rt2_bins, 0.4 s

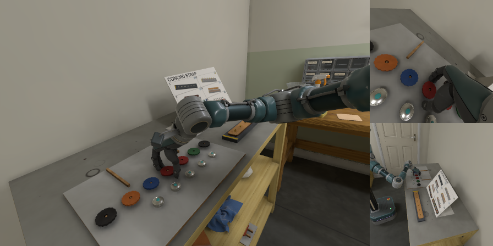R 565 -153 23, 1 0 -100, 98 -21 1, 57, tips 14 10 125, 24 83 126, 6 82 126, -10 40 66, -21 39 60. Base. Camera 283 194 352, 47 -80 -37, -88 -47 -9

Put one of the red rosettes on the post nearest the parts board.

0 128 128 131 128 128 128 128 128 131 128 128 125 128 128 124 128 128 128 128 128 128 128 128 128 128
